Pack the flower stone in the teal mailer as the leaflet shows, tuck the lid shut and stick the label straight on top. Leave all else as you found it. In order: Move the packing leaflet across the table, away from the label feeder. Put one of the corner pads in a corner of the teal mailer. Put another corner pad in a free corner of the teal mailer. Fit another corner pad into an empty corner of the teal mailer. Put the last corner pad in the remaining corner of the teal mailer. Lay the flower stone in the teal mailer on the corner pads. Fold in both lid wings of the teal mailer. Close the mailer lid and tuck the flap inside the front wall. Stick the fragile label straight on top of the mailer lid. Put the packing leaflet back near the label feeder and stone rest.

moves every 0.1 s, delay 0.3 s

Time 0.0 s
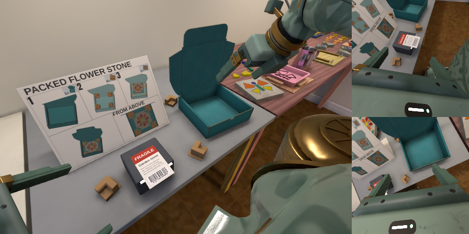C542 R542556351473585546593511535110e617531292 L465568278543559568569527433110e387561199 E451542

hold
E509502
E533507
E566513
E598519
E620524
E627525
E618523
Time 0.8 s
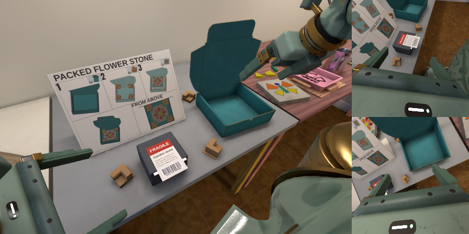C545 R568555338484585551599511512110e628530264 L476567285558559557552527419110e383560226 E465545

E594518
E559512
hold
hold
hold
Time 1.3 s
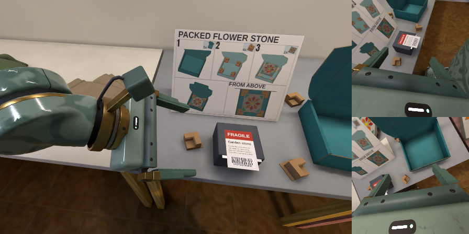C552 R616553284514585551589511456110e626528189 L510565290579559516499527404110e399558292 E498552

hold
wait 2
L489501509497497498460
L477501519493493495460
L468502526491491493460
R499499499 L465503529490490492476
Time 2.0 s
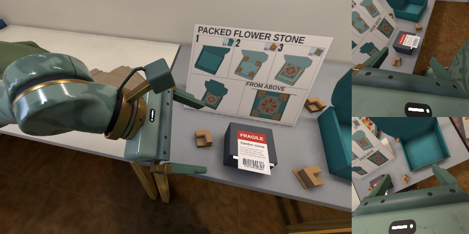C552 R618553280516585550587511453110e624528185 L512565290580559513496527404109e399559294 E500552

L464503530490490492500
L464503531490490492500
L464502532490489492500
L464502531490489492500
L464503531490489492500
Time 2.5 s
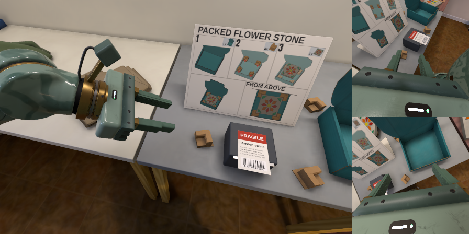C552 R618553280516585550587511453110e624528185 L494566306585551517516508402045e380563275 E500552

L464503531490489492500
L464503531490490492500
L464503531490490492500
L468502527491491493500
L475502521493493495500
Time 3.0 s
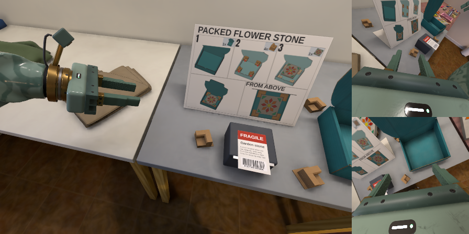C552 R618553280516585550587511453110e624528185 L476568322587542525533487407045e373562264 E500552

L486501512496495498500
hold
hold
hold
L486500492500499499500
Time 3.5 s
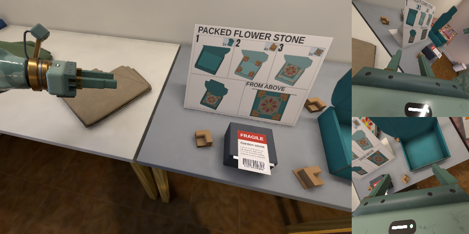C552 R618553280516585550587511453110e624528185 L461569335587537532544470415045e371562259 E500552

L471501484499498498500
L462501478499497497500
L459501477499496497500
L461501478499496497500
L466501480499498498500e493431474
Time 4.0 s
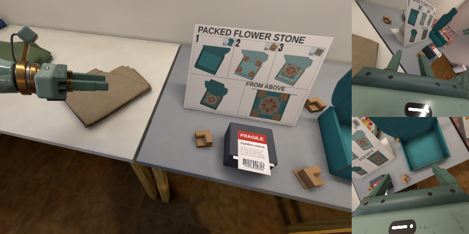C552 R618553280516585550587511453110e624528185 L452570330587536534546468417045e365556248 E500552

L466501481498498498500e500435480
L459501479499496498500
L454500478499495497500
L454499476499495496500
L455501476499496496500
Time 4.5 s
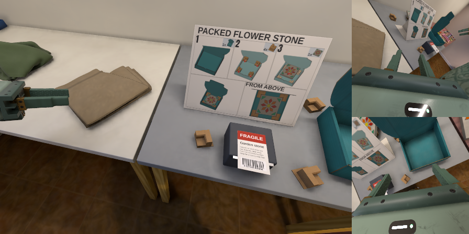C552 R618553280516585550587511453110e624528185 L433571320586533538549464420045e361529235 E500552

L456501476499496497500
L456501476498496497500
L456501476498497497500
L456502476498497497500
L456502476498496497500
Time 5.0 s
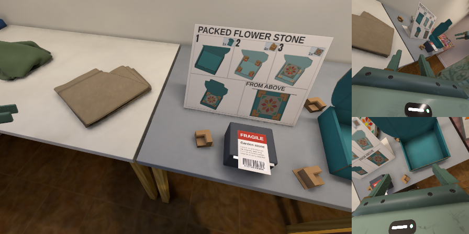C552 R618553280516585550587511453110e624528185 L406570306584529547555460427045e365512220 E500552

L456502475499496497500
L457502475499497497500
L456502476498497496500e497507501
L456502476498496496500e496508503
L459503477498497497500
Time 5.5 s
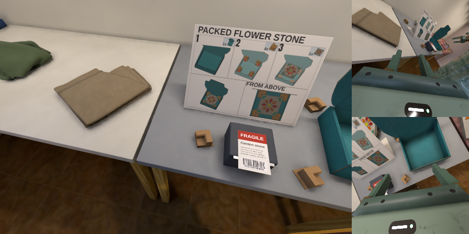C552 R618553280516585550587511453110e624528185 L381571293581526553558456432045e366511216 E500552

L465503480498497497500
L475502486
L489501494
L499501499499500499500
L501501500
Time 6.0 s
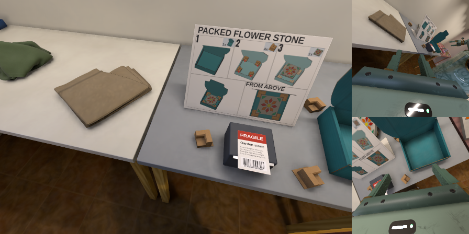C552 R618553280516585550587511453110e624528185 L359572282578523558561451437045e364517217 E500552

hold
B501499498
B503496490
B506492479
B510487467
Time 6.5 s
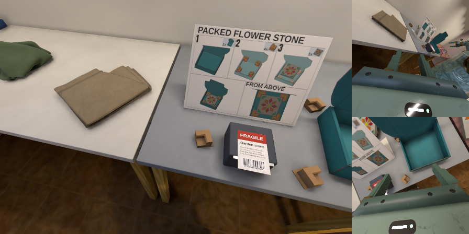C552 R618553280516585550587511453110e624528185 L357572281578523558560450438045e364517217 E500552

B513482456
B515478447
B517475439
B519472433
B521470428
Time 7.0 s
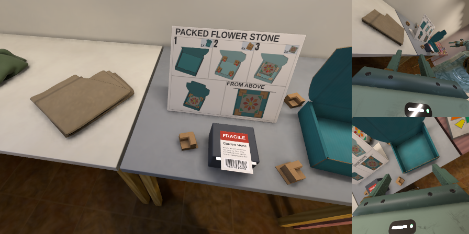C552 R618553280516585550587511453110e625528183 L357572281578523558560450438045e366517221 E500552

B522468424
B521468423
B521469424
B520470428
B519471432
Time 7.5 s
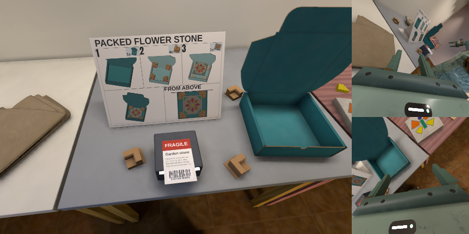C552 R618553280516585550587511453110e625528182 L357572281579523558560450438045e366517223 E500552

B518474439
B516478446
B513482456
B510487466
B506491477
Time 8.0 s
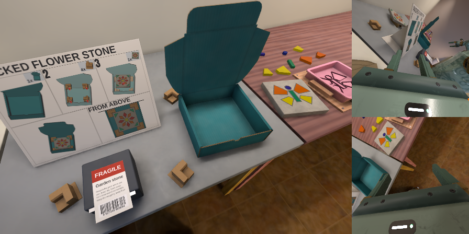C552 R618553280516585550587511453110e624528185 L357572281579523558560450438045e364517217 E500552

B503496489
hold
hold
hold
hold
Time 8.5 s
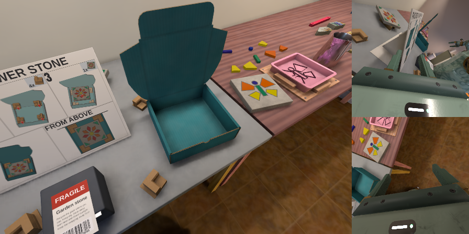C552 R618553280516585550587512453110e623528185 L357572281578523558560450438045e364517217 E500552

hold
hold
L503507504500504500500
L506515508500509500500
L508520512500512500500
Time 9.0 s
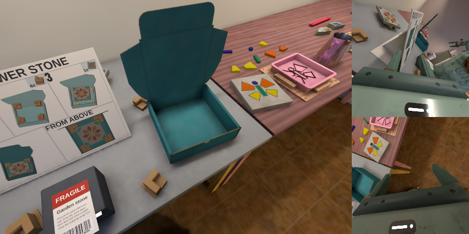C552 R618553280516585550587511453110e624528185 L357572281578523558560450438045e364517217 E500552

L509522513500513500500
L509520511500512500500
L507515509500509500500
L504508505500505500500
hold
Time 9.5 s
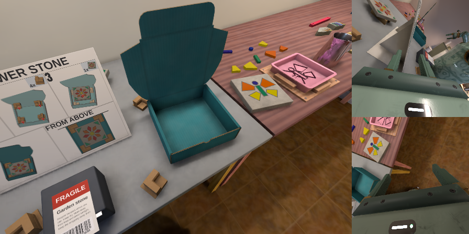C552 R618553280516585550587511453110e624528185 L361580286587522544549450429045e361528225 E500552

hold
hold
hold
L511503503
L522505506
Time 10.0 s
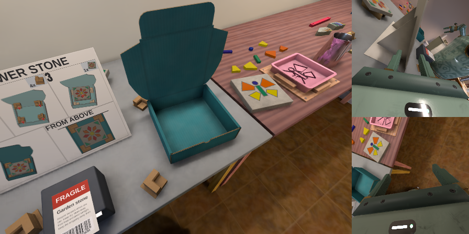C552 R618553280516585550587511453110e624528185 L363585288591522536542450425045e361534230 E500552

L525505507
L525506509
L524506510
L522505509
L513502505
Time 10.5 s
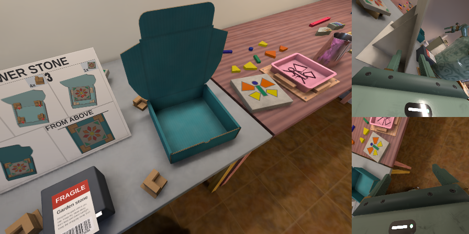C552 R618553280516585550587511453110e624528185 L373587291591522536542450425045e361531228 E500552

L504500501
hold
L500500500500500500460
L500500500500500500460
L500500500500500500471
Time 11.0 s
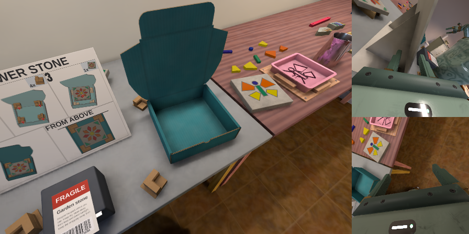C552 R618553280516585550587511453110e624528185 L379589294591522536542450425045e361530227 E500552

hold
hold
hold
L499491500
L499481500
L500473500
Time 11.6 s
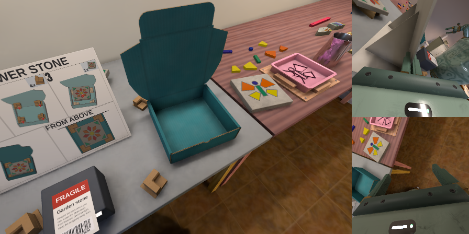C552 R618553280516585550587511453110e624528185 L379589294591522536542449425003e361530228 E500552

L501472499
L501472499
L500475500
L501485500
L501494499502500498500
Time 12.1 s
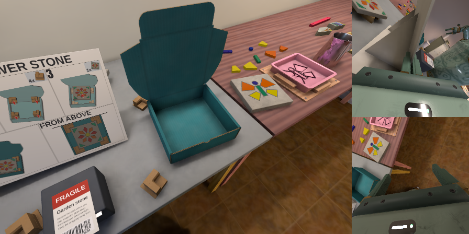C552 R618553280516585550587511453110e624528185 L379577294590525536544450425003e362523223 E500552

hold
L500498500
L500500500
L497507499502500496500
L494515498503499494500
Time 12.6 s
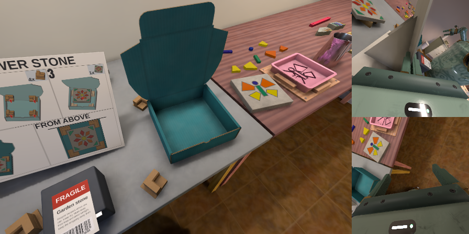C552 R618553280516585550587511453110e624528185 L379573294590524536543450425003e363521222 E500552

L493519498503499493500
L493519498503498494500
L494518498503498495500
L495516499502498496500
L498514500502498497500
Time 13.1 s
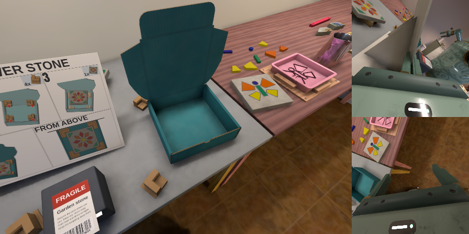C552 R618553280516585550587511453110e624528185 L376580293592515537540450423003e362527225 E500552

L500512500501498499519
L501507500
L500503500500499501500
hold
L499499501500499499500
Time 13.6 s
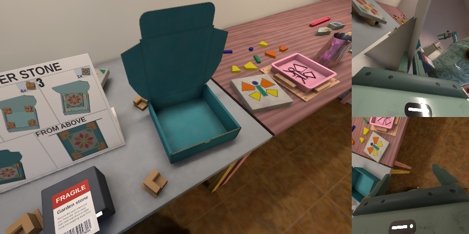C552 R618553280516585550587511453110e624528185 L375588292592507539537450422022e361535230 E500552

L499491505502497496500
L499482510504495492500
L499476514506493489500
L498473516506492487500
L498472516506492487500
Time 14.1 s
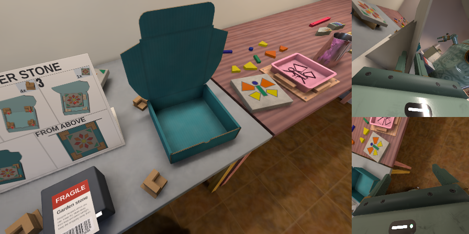C552 R618553280516585550587511453110e624528185 L374585294590503543538450422022e361535230 E500552

L498473515507492487500
L499478513506493489500
L501483511504495492500
L504488509502497495500
L506492507
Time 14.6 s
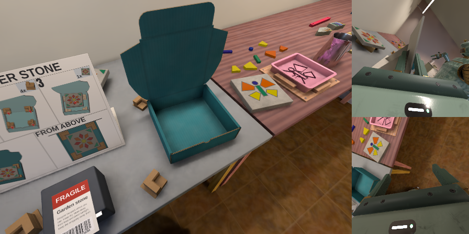C552 R618553280516585550587511453110e624528185 L373571303581477554538450422022e361535230 E500552

L504496504
hold
hold
L501499500500499500478
hold
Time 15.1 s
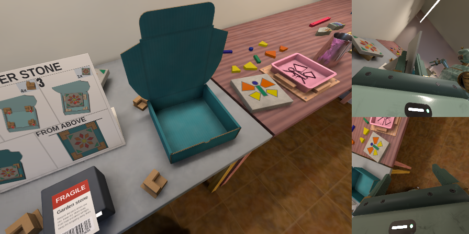C552 R618553280516585550587511453110e624528185 L375566307577471556538450422022e361534229 E500552

hold
hold
hold
L500500501
hold
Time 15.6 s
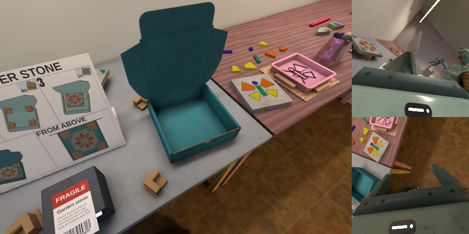C552 R618553280516585550587511453110e624528185 L375566306577470556537449422003e361534229 E500552

hold
L500489501501499500500
L500478501501499499500
L500470500502499497500
L500470498502500494500
L500471499502500494500
L500474500
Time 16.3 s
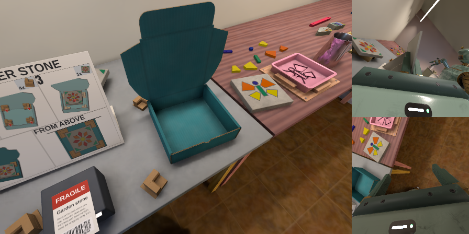C552 R618553280516585550587511453110e624528185 L375561307577472557539450422003e361530226 E500552

L501483500
L500493499501500497500
hold
L500498500502500496500
hold
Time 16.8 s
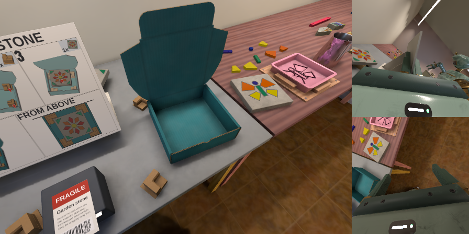C552 R618553280516585550587511453110e624528185 L375550307576469556537450422003e362525223 E500552

L501498499501500496500
L500498499
L500496502
L499489513501499497500
L498483525501498497500
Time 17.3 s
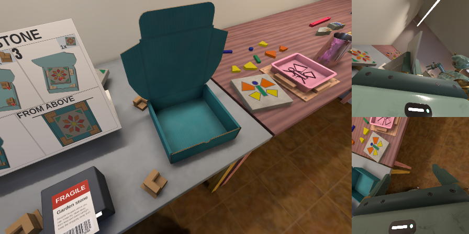C552 R618553280516585550587511453110e624528185 L375550307576467556536450421003e362526223 E500552

L499485536500497497500
L499491543500497497500
L501495546501498497500
L504496547501498497500
L510496546501497496500
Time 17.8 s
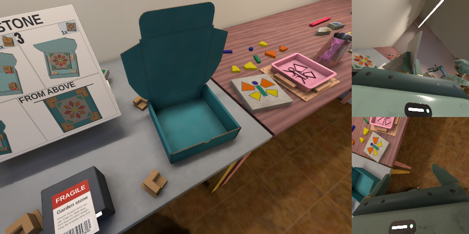C552 R618553280516585550587511453110e624528185 L375545319574468559539450423003e361531229 E500552

L518496543501497496500
L526496538501498497500
L533497534501499497500
L537498531
L538498529500500497500
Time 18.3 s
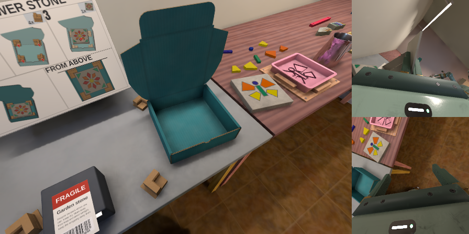C552 R618553280516585550587511453110e624528185 L379545342572468562542450425003e362543241 E500552

L539497528e508509522
L539497527501500497500e509508524
L540497527501500498500e512513525
L540499528e515516527
L539497528501500497500
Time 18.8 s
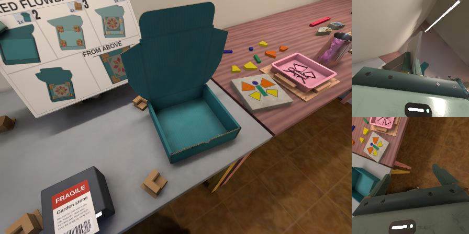C552 R618553280516585550587511453110e624528185 L398545359570467564544450426003e365551252 E500552

L539497528
L539497528501500497500
L540498528501500498500
L540497528500499498500
L539497528
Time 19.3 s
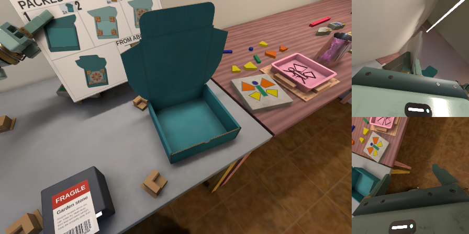C552 R618553280516585550587511453110e624528185 L420545375569467565545450426003e373557267 E500552

L539497527501500497500
L539498527
L536502525501499498500
L531507521
L520515513500500498500
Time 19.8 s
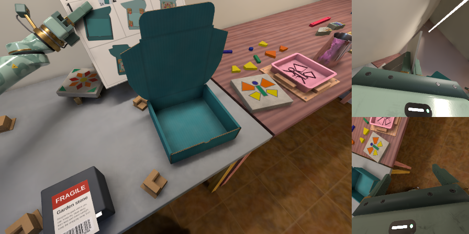C552 R618553280516585550587511453110e624528185 L443545392568467566547450427003e391562287 E500552

L509522505
L502526501
L501526499501500499500
L501521499
L501517499500500498500
